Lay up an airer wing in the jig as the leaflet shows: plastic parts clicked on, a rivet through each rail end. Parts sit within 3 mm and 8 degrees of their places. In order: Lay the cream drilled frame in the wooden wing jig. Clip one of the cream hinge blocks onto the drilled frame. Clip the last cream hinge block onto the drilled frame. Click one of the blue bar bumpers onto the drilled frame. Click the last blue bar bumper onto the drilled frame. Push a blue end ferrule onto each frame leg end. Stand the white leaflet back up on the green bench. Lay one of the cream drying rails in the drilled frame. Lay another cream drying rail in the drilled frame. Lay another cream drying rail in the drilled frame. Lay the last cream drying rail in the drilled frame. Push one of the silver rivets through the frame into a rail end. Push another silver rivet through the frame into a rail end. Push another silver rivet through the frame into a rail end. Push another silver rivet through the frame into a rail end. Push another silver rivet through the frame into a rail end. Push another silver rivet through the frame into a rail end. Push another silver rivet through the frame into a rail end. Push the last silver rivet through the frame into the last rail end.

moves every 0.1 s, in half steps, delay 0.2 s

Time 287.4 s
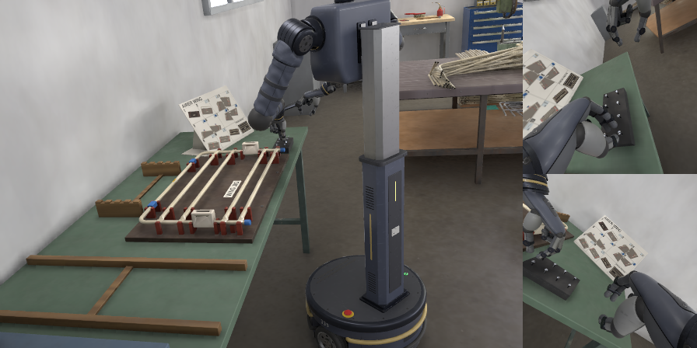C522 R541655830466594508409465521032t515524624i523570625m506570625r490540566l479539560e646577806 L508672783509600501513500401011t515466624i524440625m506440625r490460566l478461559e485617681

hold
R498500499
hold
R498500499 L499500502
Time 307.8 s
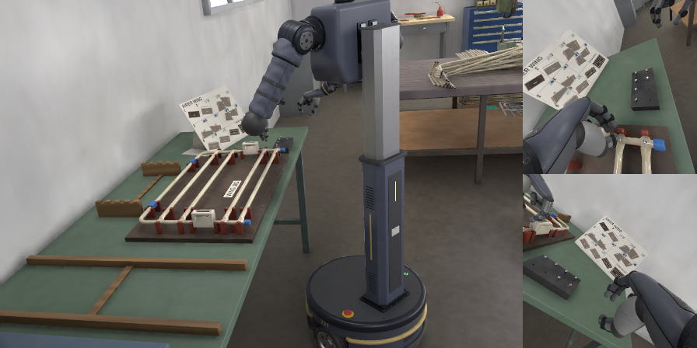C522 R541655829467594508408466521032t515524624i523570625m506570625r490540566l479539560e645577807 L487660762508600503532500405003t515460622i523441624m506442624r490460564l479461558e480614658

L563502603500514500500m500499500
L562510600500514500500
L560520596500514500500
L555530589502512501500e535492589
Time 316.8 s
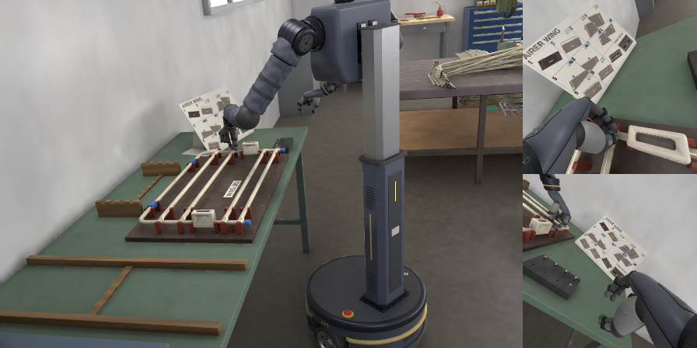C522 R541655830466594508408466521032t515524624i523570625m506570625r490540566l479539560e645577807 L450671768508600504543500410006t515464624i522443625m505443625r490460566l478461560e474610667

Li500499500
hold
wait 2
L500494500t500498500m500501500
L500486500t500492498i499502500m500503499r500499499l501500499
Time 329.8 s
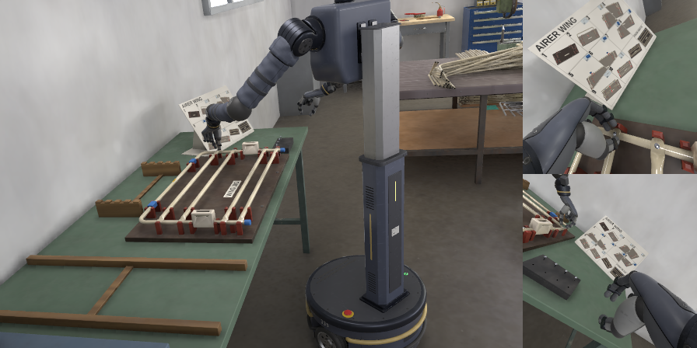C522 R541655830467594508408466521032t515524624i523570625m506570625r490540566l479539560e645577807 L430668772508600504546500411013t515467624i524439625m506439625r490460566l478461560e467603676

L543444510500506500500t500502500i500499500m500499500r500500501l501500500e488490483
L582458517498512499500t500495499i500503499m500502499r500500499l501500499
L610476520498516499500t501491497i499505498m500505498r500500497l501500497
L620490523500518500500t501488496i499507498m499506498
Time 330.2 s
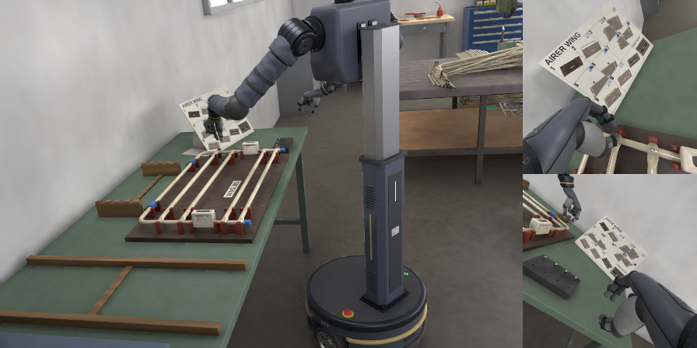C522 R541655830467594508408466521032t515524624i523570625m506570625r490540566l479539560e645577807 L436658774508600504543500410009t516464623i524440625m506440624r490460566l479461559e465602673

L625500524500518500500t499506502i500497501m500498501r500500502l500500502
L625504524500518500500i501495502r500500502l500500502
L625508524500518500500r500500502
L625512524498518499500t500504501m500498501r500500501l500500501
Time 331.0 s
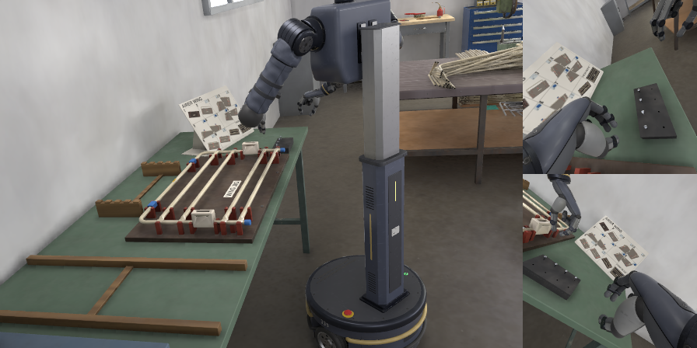C522 R541655830467594508408466521032t515524624i523570625m506570625r490540566l479539560e645577807 L488660783508600501519500402012t515466624i524440625m506440625r490460566l479461560e477612678

L526556505501504498500
L509536502
L500518500
hold
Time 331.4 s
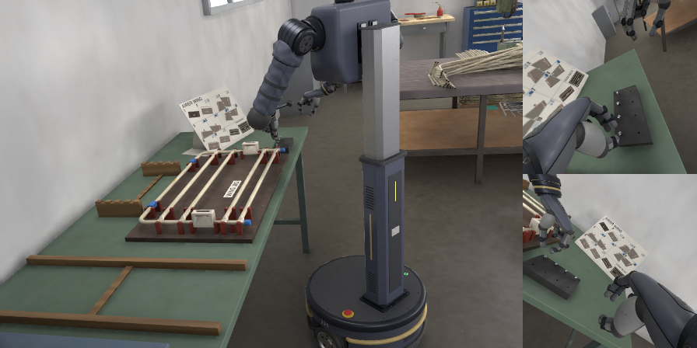C522 R541655830466594508408466521032t515524624i523570625m506570625r490540566l479539560e645577807 L498671785509600501513500401012t515466624i524440625m506440625r490460566l479461560e484616682

hold
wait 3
L498498499
hold
L498500499
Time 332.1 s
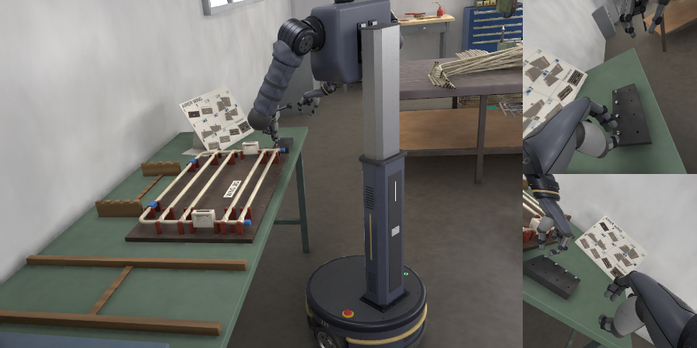C522 R541655830467594508408466521032t515524624i523570625m506570625r490540566l479539560e645577807 L498672785509600501513500401012t515466624i524440625m506440625r490460566l479461560e485616682

hold
hold
L503508502
L505518504
L506526502
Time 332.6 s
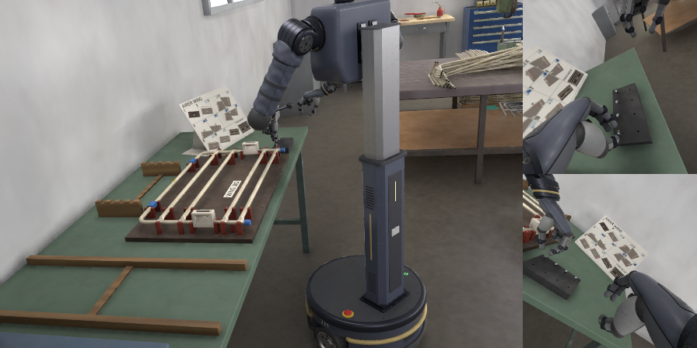C522 R541655830466594508408466521032t515524624i523570625m506570625r490540566l479539560e645577807 L498673785509600501513500401012t515466624i524440625m506440625r490460566l479461560e485617682

L503528502
L502524501
L502516501
hold
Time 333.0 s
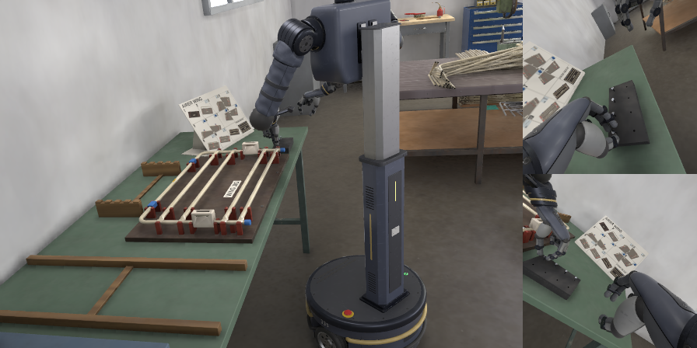C522 R541655830466594508408466521032t515524624i523570625m506570625r490540566l479539560e645577807 L499677786509600501513500401012t515466624i524440625m506440625r490460566l479461560e487617682

hold
hold
Lt500497501i499502500m499503500
hold
Lt500496500i499502500m499503500
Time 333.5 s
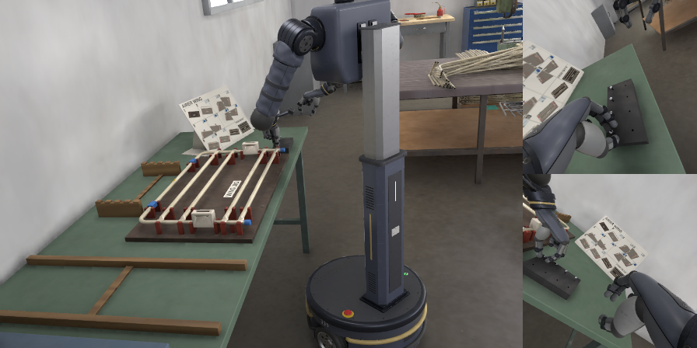C522 R541655830466594508408466521032t515524624i523570625m506570625r490540566l479539560e645577807 L499679786509600501513500401012t515466624i524440625m506440625r490460566l479461560e487618683

Lt500496499i499502500m499504499
Li499502500m499504499
Li499502500m499504499
Li499502500
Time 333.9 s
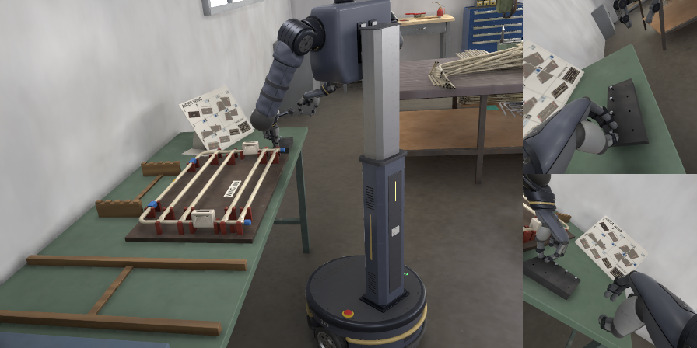C522 R541655830466594508408466521032t515524624i523570625m506570625r490540566l479539560e645577807 L499679786509600501513500401004t515462625i522442625m505444625r490460566l479461560e487618683

Li499502500
Li499502499
Li500502500
hold
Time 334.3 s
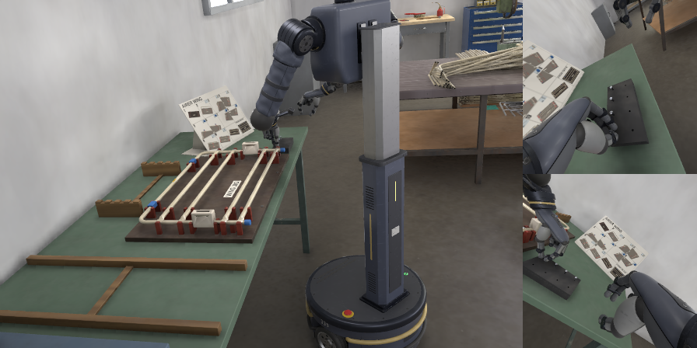C522 R541655830466594508408466521032t515524624i523570625m506570625r490540566l479539560e645577807 L499679786509600501513500401000t515461624i521445625m504447624r490460566l479461560e487618683

Li500501500
Li499500500
L500498500i500499500
L500494500i500499500
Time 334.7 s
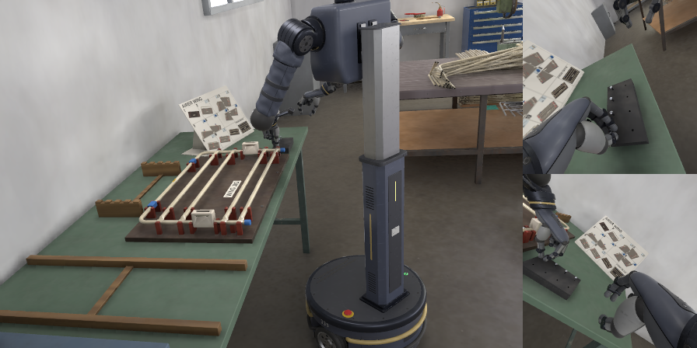C522 R541655830466594508408466521032t515524624i523570625m506570625r490540566l479539560e645577807 L499679786509600501513500401000t515461624i521446625m504447624r490460566l479461560e487618683

L498484499
L500474500
L506460505499490502500
L513444512499474502500e518506509
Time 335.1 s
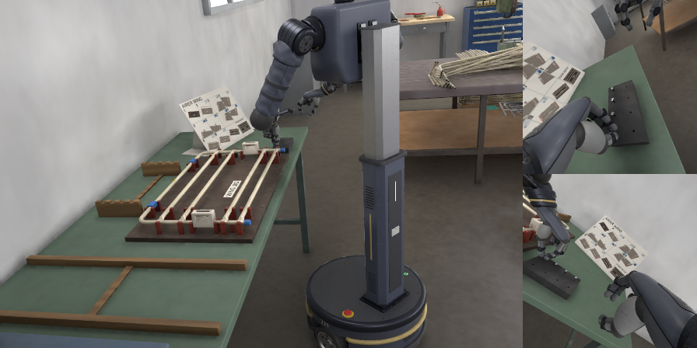C522 R541655830466594508408466521032t515524624i523570625m506570625r490540566l479539560e645577807 L499677786509600501513500401000t515461624i521445625m504447624r490460566l479461560e487617683

L520450520500458500500i500501500
L522468524500446500500
L525484527500442500500
L525488527500442500500
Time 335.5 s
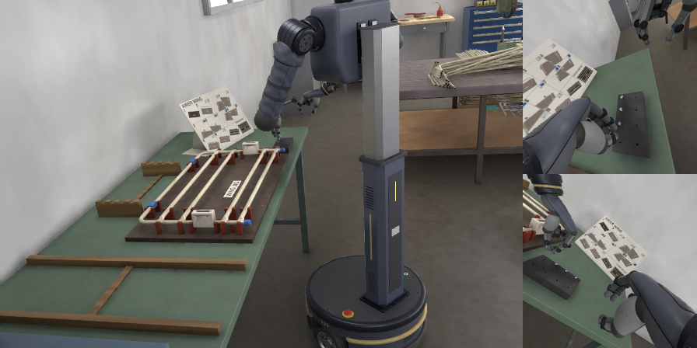C522 R541655830467594508408466521032t515524624i523570625m506570625r490540566l479539560e645577807 L502666790508600503540500408000t515461624i521446625m504447624r490460566l479461560e495620686

L520494520499454502500
L514496515499468502500i500499500
L507500508499484502500
hold
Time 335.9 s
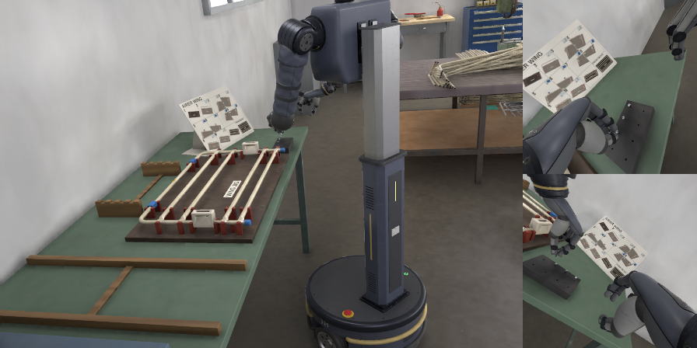C522 R541655830466594508408466521032t515524624i523570625m506570625r490540566l479539560e645577807 L506664795507600506568500427000t515461624i521446625m504447624r490460566l479461560e508622693

hold
L500500500500500500500i500501500
hold
L497498488500496500500
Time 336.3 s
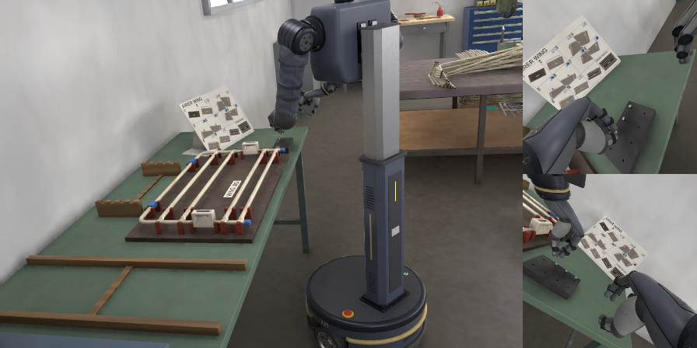C522 R541655830467594508408466521032t515524624i523570625m506570625r490540566l479539560e645577807 L507664795506600506570500429000t515461624i521445625m504447624r490460566l479461560e509622694

L490496470500492500500
L479492439500486500500e487512448
L466488406500478500500i500499500e462510424
L460488384500472500500e473510407
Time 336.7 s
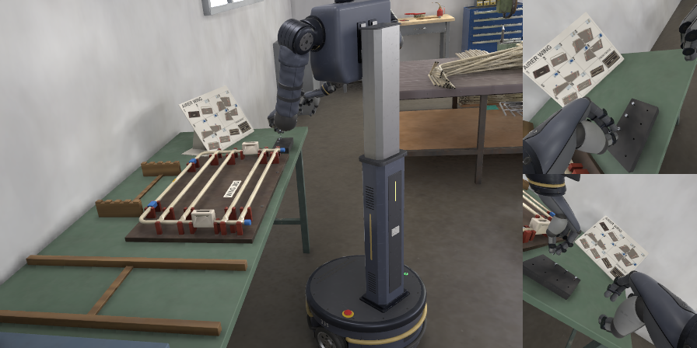C522 R541655830466594507408466521032t515524624i523570625m506570625r490540566l479539560e645577807 L505664791506600506573500432000t515461624i521446625m504447624r490460566l479461560e509623691

L457488377500470500500e494508398
L459488376500470500500
L461486375500472500500
L461488375497472500500i500501500
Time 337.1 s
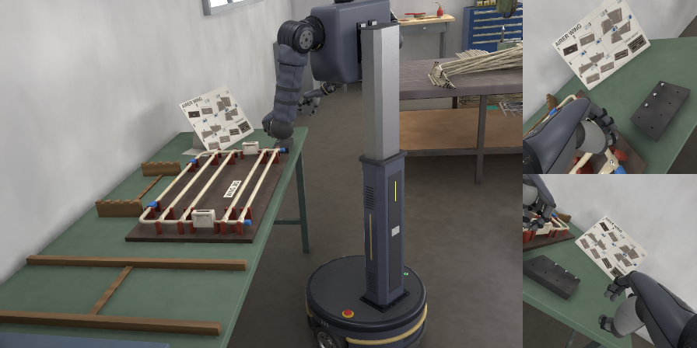C522 R541655830467594508408466521032t515524624i523570625m506570625r490540566l479539560e645577807 L496661763505600508587500450000t515461624i521445625m504447624r490460566l479461560e505625667

L460488374497472500500e497480395
L459488371500472500500e496472392
L461488373500472500500e498462390
L464490372497472500500e501454393
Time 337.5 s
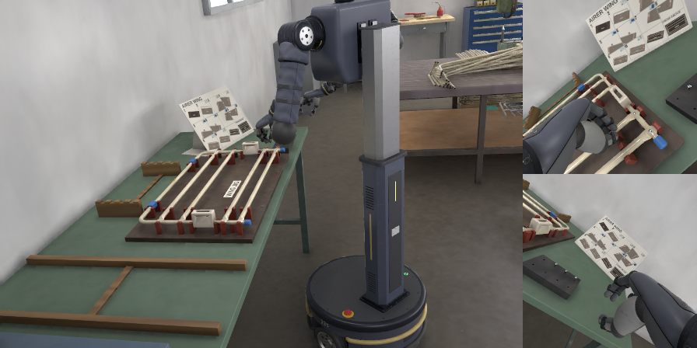C522 R541655830466594507408466521032t515524624i523570625m506570625r490540566l479539560e645577807 L489658740503600509594500466000t515461624i521446625m504447624r490460566l479461560e505623650

L467490372497474500500e501442393
L468492373499476502500e502430391
L468492373500476500500e502418394
L469492371500476500500e503406400
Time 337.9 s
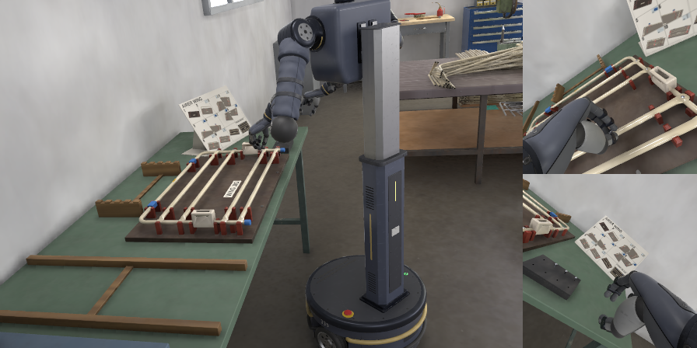C522 R541655830466594507408466521032t515524624i523570625m506570625r490540566l479539560e645577807 L481656713502600509599500485000t515461624i521446625m504447624r490460566l479461560e505613626

L472494371499478502500e507396408
L474494372497480500500
L475494373497480500500
L482496398499484502500
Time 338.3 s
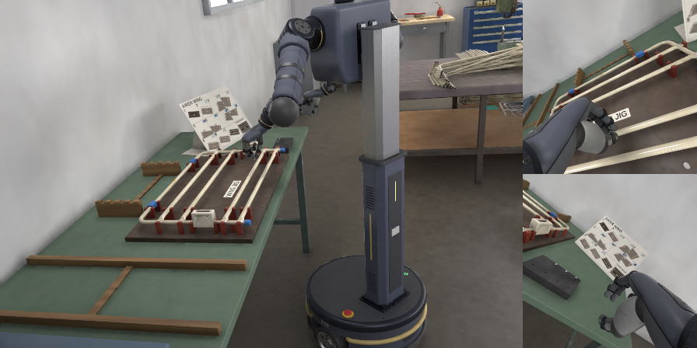C522 R541655830466594508408466521032t515524624i523570625m506570625r490540566l479539560e645577807 L474654682500600509600500503000t515461624i521446625m504447624r490460566l479461560e506587600

L490498437500490500500e543454473
L493500462e608510494
L495500466499496502500e638532507
L498500463499494502500e616524512
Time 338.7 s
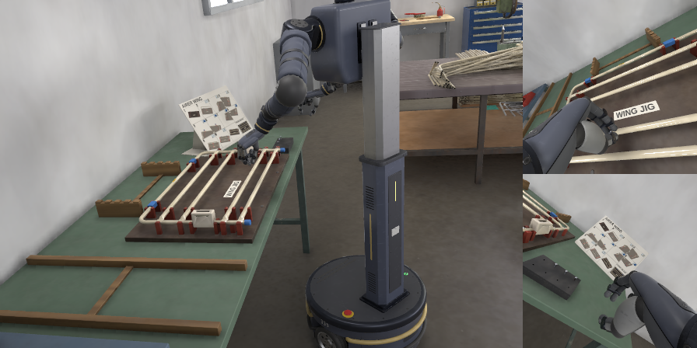C522 R541655830467594508408466521032t515524624i523570625m506570625r490540566l479539560e645577807 L471653667500600509599499511000t515461624i521446625m504447624r490460566l479461560e512575593

L497498465e591514516
L495500466500496500500e578512519
L493500457500494500500e582512524
L489500422499492502500e610510540
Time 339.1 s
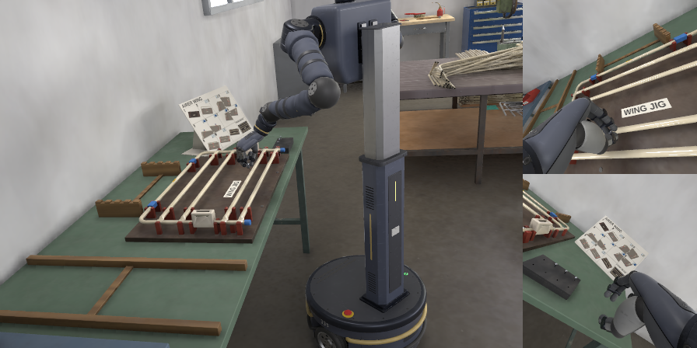C522 R541655830466594508408466521032t515524624i523570625m506570625r490540566l479539560e645577807 L470653660499600509599500514000t515461624i521446625m504447624r490460566l479461560e536579595

L487500388499488502500e617508551
L491500370500486500500e592504547
L489500369500488500500e560500533
L487500368499490502500e537498521
